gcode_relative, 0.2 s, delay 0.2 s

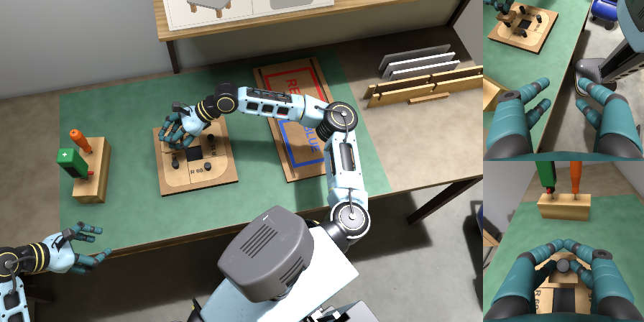R 560 -4 929, 25 78 -57, 93 -36 -8, 0, tips 19 -6 130, 19 7 130, -19 16 131, -19 -18 130. L 372 288 971, -3 -65 -76, -100 6 -1, 40, tips 19 28 131, 19 -28 131, -19 -28 131, -19 28 131. Base. Camera 1 115 1884, 36 -24 -90, -57 -82 0

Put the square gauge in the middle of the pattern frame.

T1 G91 G1 X-4.2 Y-7.5 Z-22.3 A0.3 B0.4 C0.0 S0.2
T2 G91 G1 X-0.1 Y-0.4 Z0.2
